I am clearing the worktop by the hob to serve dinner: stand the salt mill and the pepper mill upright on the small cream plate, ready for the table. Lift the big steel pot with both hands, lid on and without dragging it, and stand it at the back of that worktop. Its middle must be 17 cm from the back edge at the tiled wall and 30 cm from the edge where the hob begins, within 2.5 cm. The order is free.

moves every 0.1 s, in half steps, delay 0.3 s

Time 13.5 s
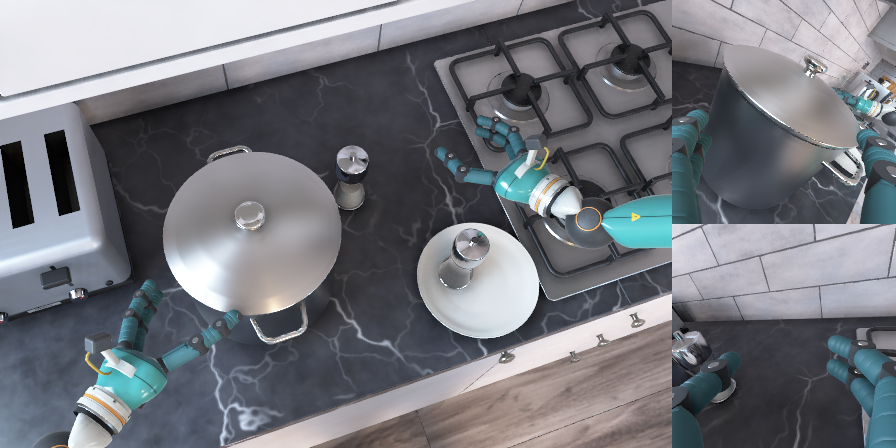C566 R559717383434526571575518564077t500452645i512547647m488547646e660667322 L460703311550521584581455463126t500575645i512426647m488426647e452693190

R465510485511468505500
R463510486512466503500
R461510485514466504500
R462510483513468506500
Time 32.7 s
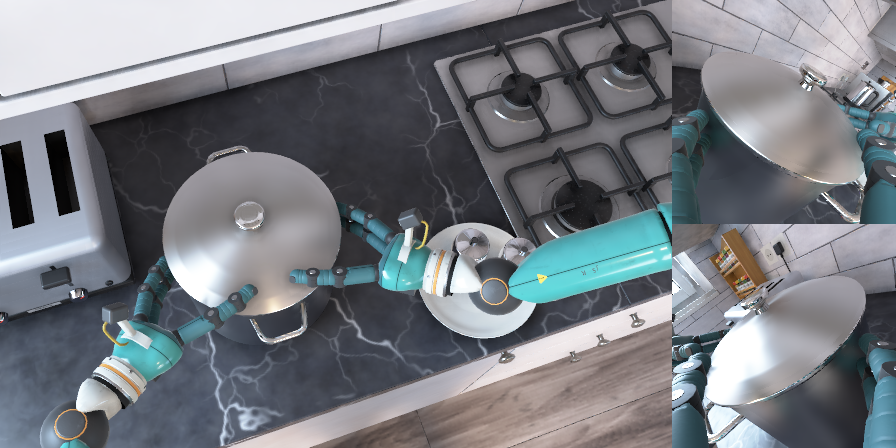C566 R503702332407521532538546581126t500425646i512573647m488575647e625659319 L465701319550521584581454463126t500575646i512426646m488425646e452680197

R481504489i500494503m500489504 L524502506i500507503m500510505
R484504491i500491504m500486506 L519504506i500511505m500513506
R488504492497494503500i500488505m500483507 Li500513506m500516507
Ri500486506m500481508 Li500515506m500519508
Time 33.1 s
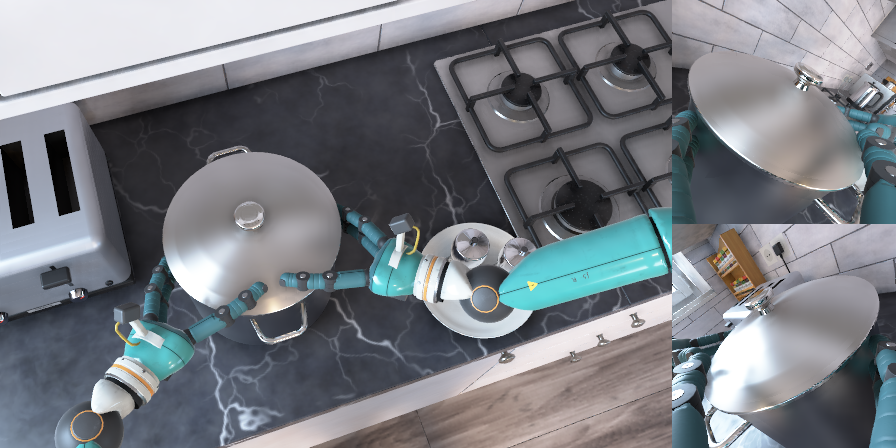C566 R501702331408521534540545580126t500425646i512581644m488583642e621657317 L468701320548522585582455465126t500575646i512418643m488417642e453680196

Ri500485506m500479509 Li500517507m500520508
Ri500484506m500477509 Li500518507m500522509
R487500490i500483506m500476509 L517500506i500518507m500523509
R487484490i500483506m500475509 L520486504i500519507m500524509
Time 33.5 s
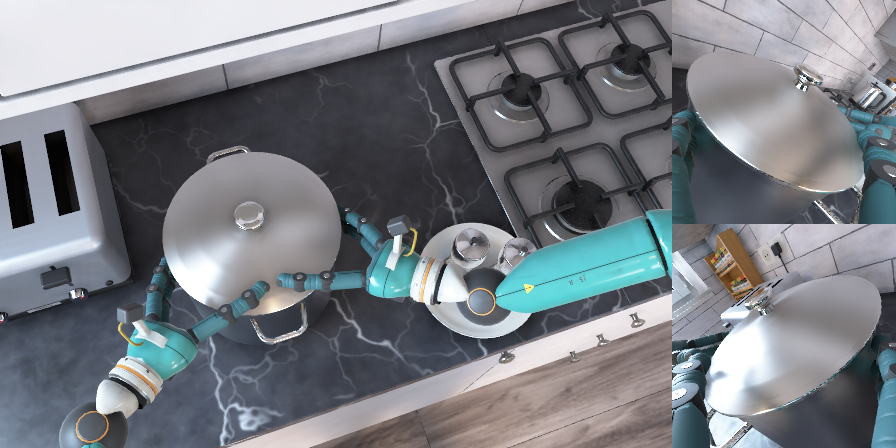C566 R500702331409522535541544580126t500425646i512581643m488584642e620656317 L468701320547522586583456466126t500575645i512418643m488417642e453680196

R487468490i500482506m500473509 L520468504i500519507m500524508
R488450488i500481506m500472509 L520450504i500520507m500526508
R490438489i500480507m500470510 L523442508i500521507m500527508
R493438506i500480507m500470509 L529442524i500522507m500528508
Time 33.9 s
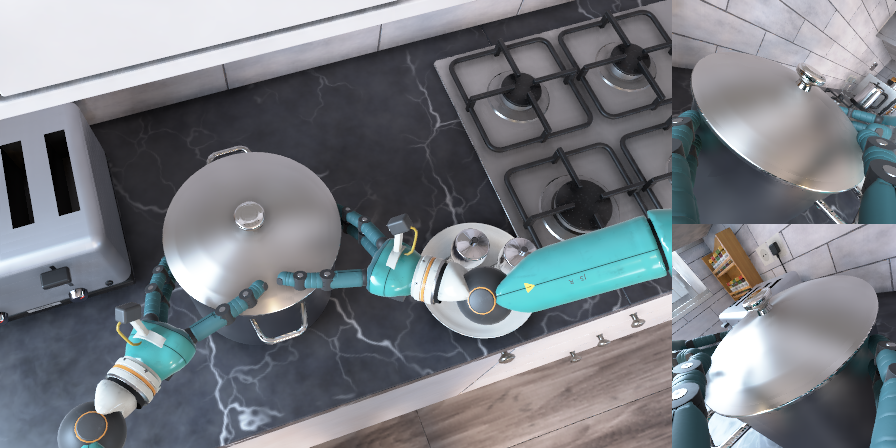C566 R501702331409523535542545579126t500425646i512579644m488582643e620655316 L467701320546523586583455467126t500575646i512421645m488419644e453680196

R497446527i500479507m500469509 L535452544i500522507m500529509
R502464554i500478507m500468509 L542468569i500523507m500530509
R506478570i500478507m500467509 L546480588i500524507m500531509e494486592
R508486576i500478507m500466509 L547488596m500532509
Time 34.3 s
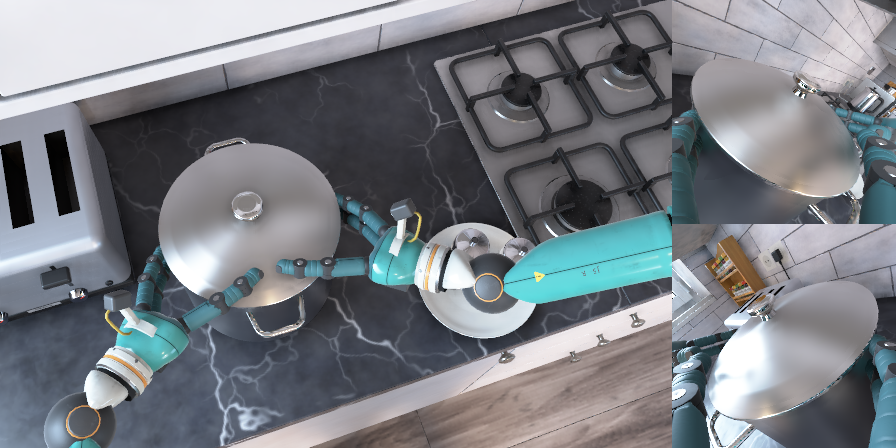C566 R501693333409524535542547578126t500425646i512578645m488580644e623650313 L467692322546523586583454468126t500575646i512422645m488420644e453679197

R508486576i500478507m500466509 L550486595i500524506m500532508
R508486571m500465509 L549488592i500524506m500532508
R506486570i500478506m500465509 L551486593m500533508
R504486570m500465508 L550486595
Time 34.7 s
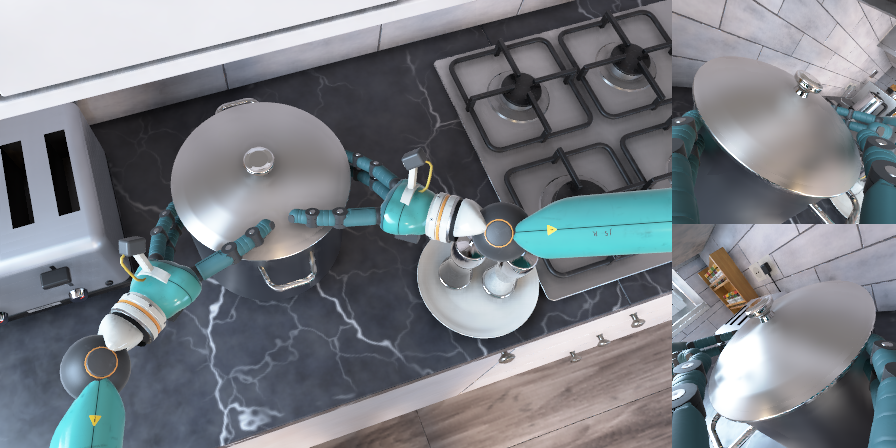C566 R505690350409524535542547578126t500425646i512576646m488578645e628653316 L471689338546523585583454468126t500575646i512424646m488422645e452677213

R505486572m500465508 L552486594m500532508
R503484571m500465508 L552484594i500522506
R503486567 L552486589m500532507e538506600
R500494555i500481505m500465507 L550492579506510501500m500532507
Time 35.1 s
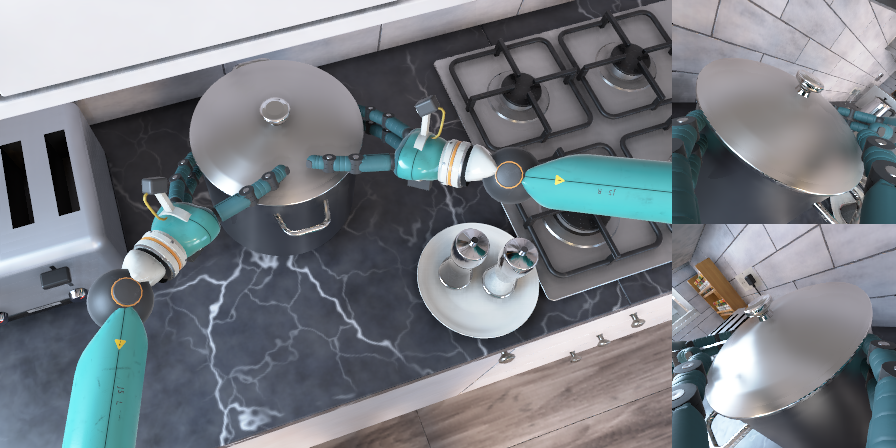C566 R510691369410524535542547578126t500425646i512574647m488576646e631660321 L475689357546524585583454468126t500575646i512426646m488424646e454676232

R495500540 L548496563
R488508512i500482505 L541506536505510498500
R481508489i500483505 L536508514i500519506
R477500477 L531498503
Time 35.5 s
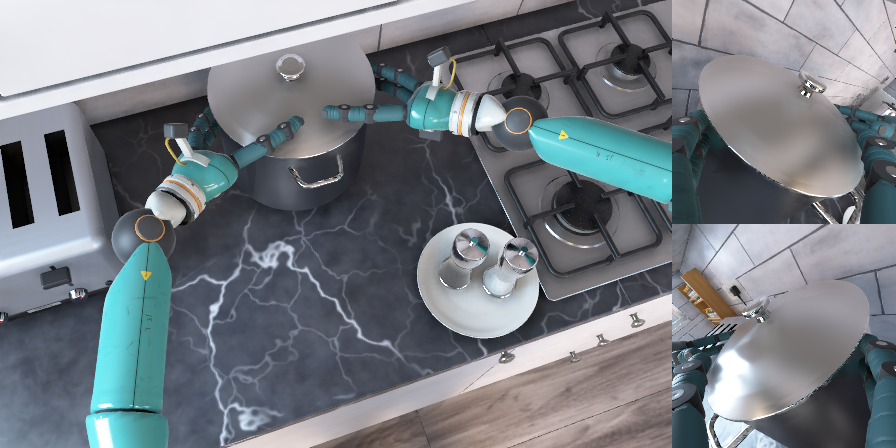C566 R515691388410524535543546578126t500425646i512572647m488574647e629669325 L479690375546524585583454468126t500575646i512428647m488426647e461677250

Ri500485504 L532490501i500518505
hold
R479486478i500486504
Li500518505
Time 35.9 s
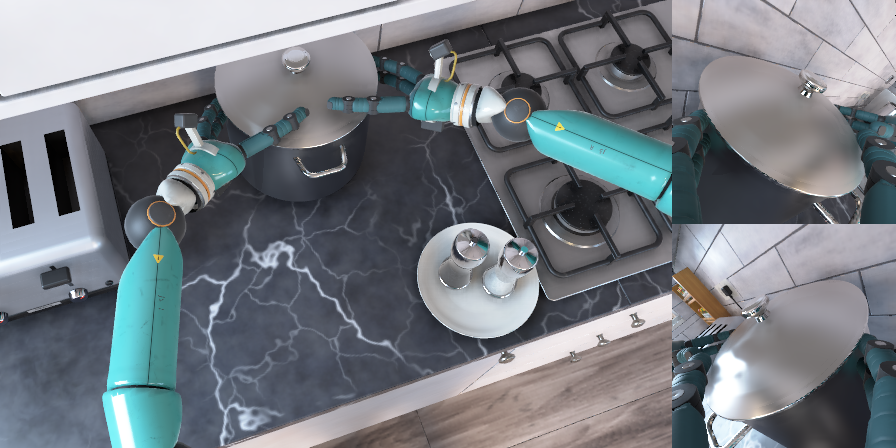C566 R516695393410524536543546578126t500425646i512571648m488573647e629674327 L480694380546524586583454468126t500575646i512428647m488426647e463680254

Ri500487504 Li500517505m500530507
Ri500487503m500468507 Li500517504
R479486478i500488503 L534486502i500516504
R479498478 L534498502
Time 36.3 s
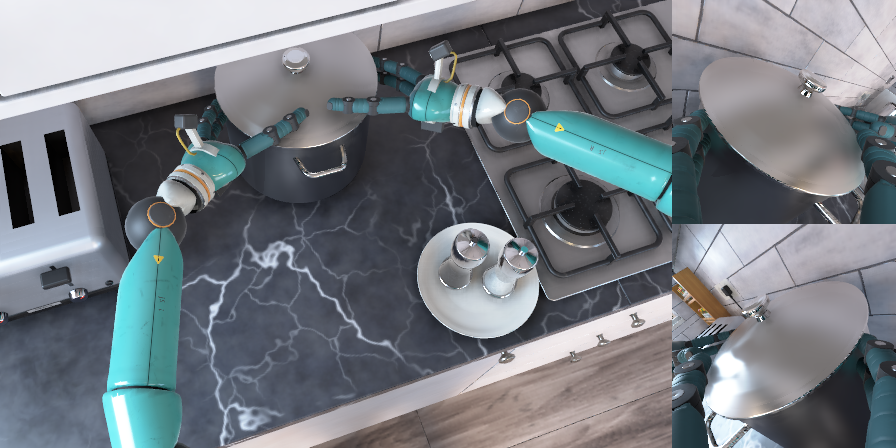C566 R516695392410524536543546578126t500425646i512571648m488573647e629674327 L480694380546524586583454468126t500575646i512428648m488427647e462680254

R479508478i500489503 L533508504
R479512479 L533510504
R480506480m500467507 L533506504i500515504
R479504478i500489503 L532504501i500515504m500530507
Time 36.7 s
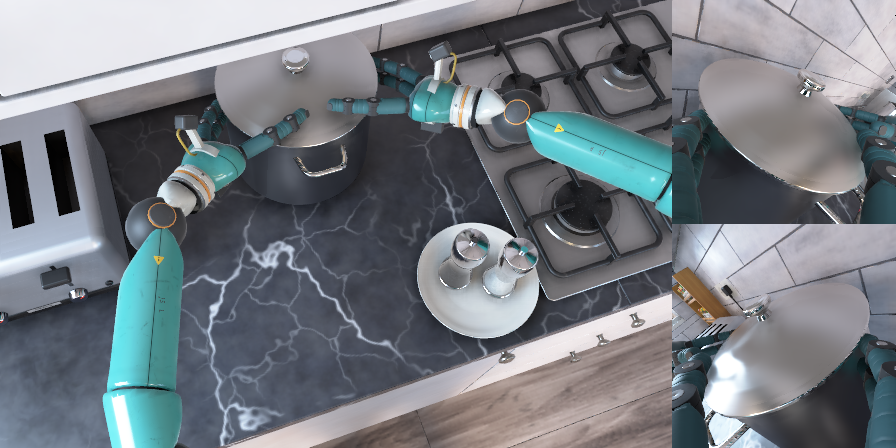C566 R516696392410524536543546578126t500425646i512572647m488574647e629675327 L480695380546524586583454468126t500575646i512428647m488426647e462680254

R479506478 L534506502
R481512478i500490503 L534508502i500514504
R480514480i500491503 L533512504m500529506
R480514482i500492503 L530514507i500513504
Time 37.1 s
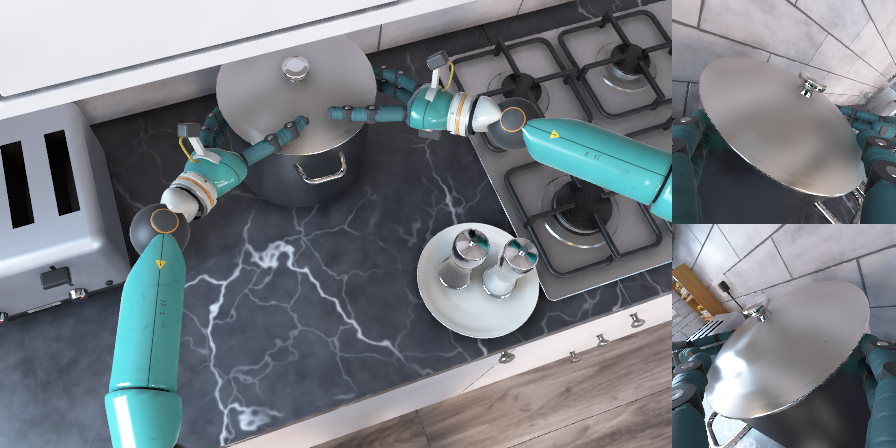C566 R516700392409523536542546578126t500425646i512572647m488574647e629678328 L480699380546523586583455468126t500575646i512428647m488426647e462683254

R482514486i500494502m500470506 L525514507i500512504
R488514492i500496502m500471506 L517512506m500527506
R495512496i500497501m500473505 L509510504i500509503m500525506
R501510498i500500501m500476504 L503508503i500506502m500522505
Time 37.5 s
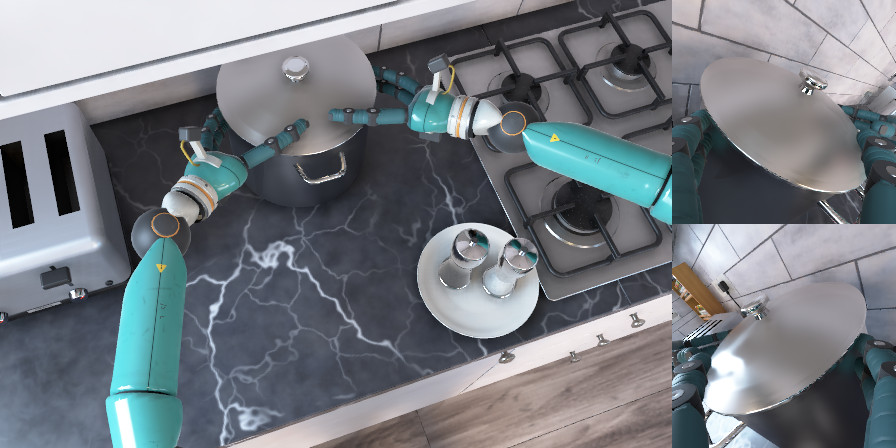C566 R516701393409522536542544579126t500425646i512569648m488571648e630680329 L480700380545522586584457467126t500575646i512429648m488428647e461684255

R507506499i500505498m500481504 L498508499i500502500m500518504
R515504500i500507498m500486503 L492506494i500499499m500514503
R522502499i500506498m500491502 L485502489i500493498m500509502
R532496497i500504498m500498500 L481498478i500490497m500504501
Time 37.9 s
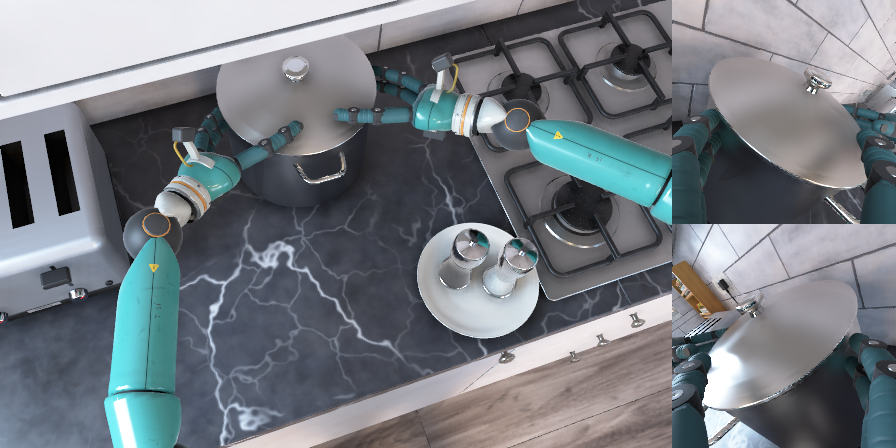C566 R518703394409522535541544580122t500425646i512566650m488562650e631682330 L477701380547522586583456466122t500575646i512436650m488436650e461686255

R539494491m500510498 L480496467m500497499
R539496471m500519495 L491494452i500495498m500484496e477486454
R537496451m500519495 L504494438m500482495e471480432
R537488436m500513496 L513488427
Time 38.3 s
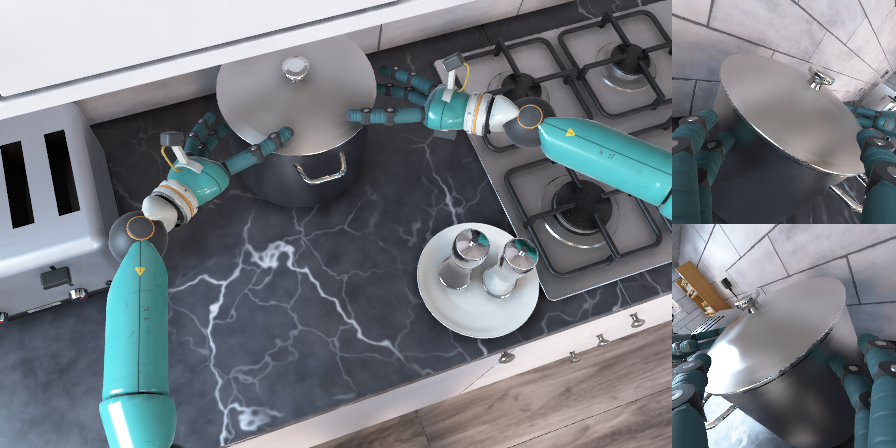C566 R523703394408521532538546580120t500425646i512573647m488551653e636684330 L474702377550522584581455464119t500575646i512431649m488446652e460687254

R537482431 L515482423m500493497
R536474439 L511476431
R531476450 L506478442
R524482465 L504482458
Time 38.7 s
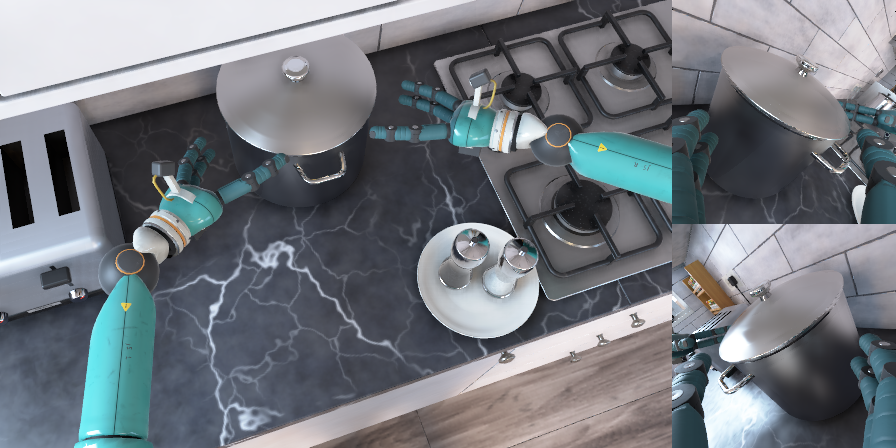C566 R531702384408521532538546580126t500425646i512574646m488571648e649679329 L474701364550521584581454464126t500575646i512426647m488429648e455684241

R516488479 L501486472
R507494490 L501494487
hold
hold
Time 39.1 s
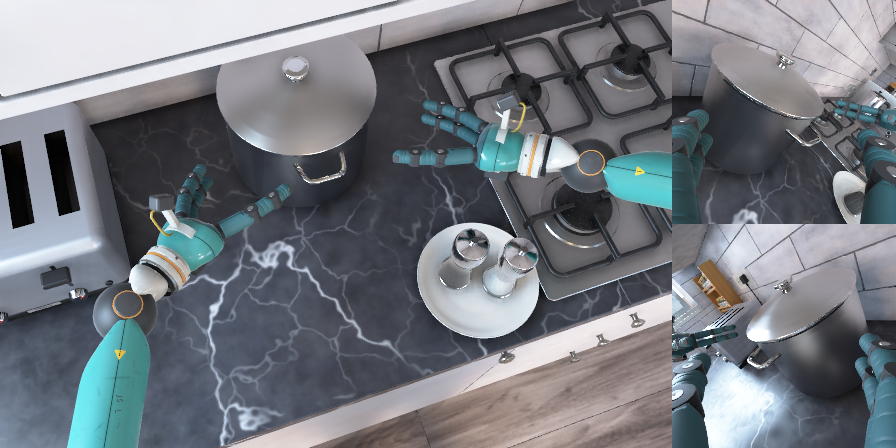C566 R538697373408521532538546580126t500425646i512574646m488573647e659672324 L475696351550521584581454464126t500575645i512426647m488426647e452681227

L500500500
hold
hold
hold
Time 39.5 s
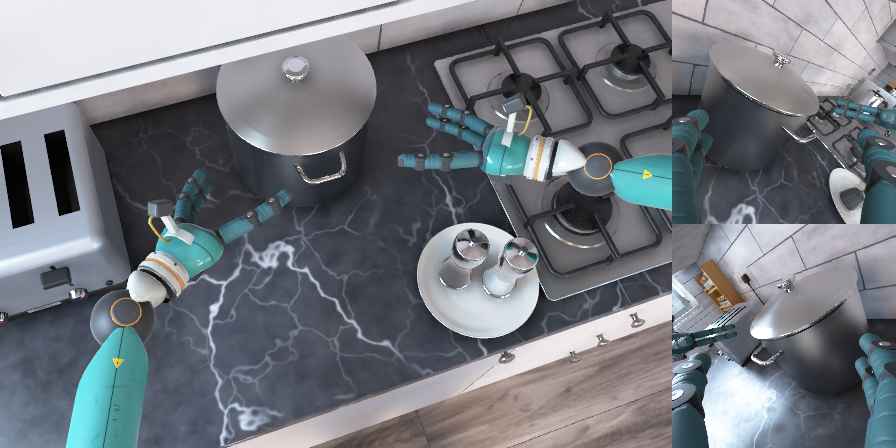C566 R539696372408521532538546580126t500425646i512574646m488573647e660671323 L476695350550521584581454463126t500575645i512426647m488426647e452681226

hold
hold
hold
hold
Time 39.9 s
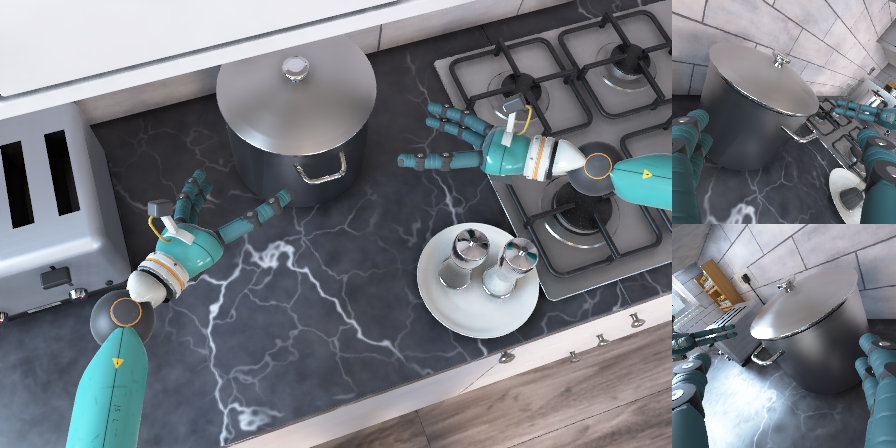C566 R539696372408521532538546580126t500425646i512574646m488573647e660671323 L476695350550521584581454463126t500575645i512426647m488426647e452681225

hold
hold
hold
hold
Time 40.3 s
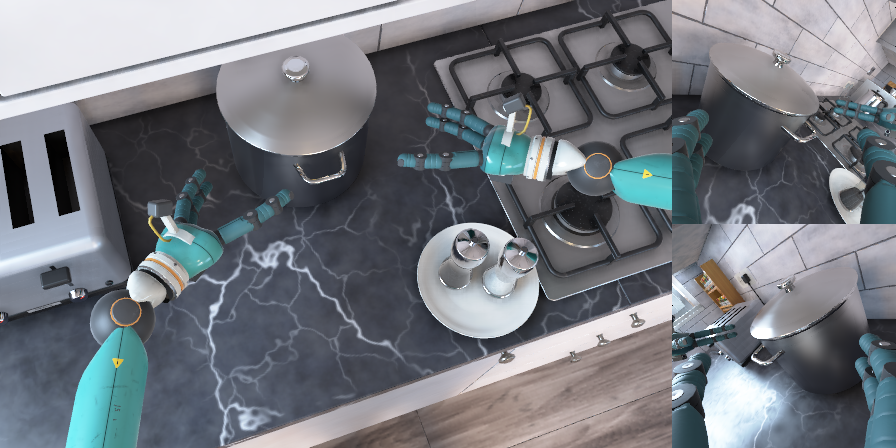C566 R539696372408521532538546580126t500425646i512574646m488573647e660671324 L476695350550521584581454463126t500575645i512426647m488426647e452681225

done
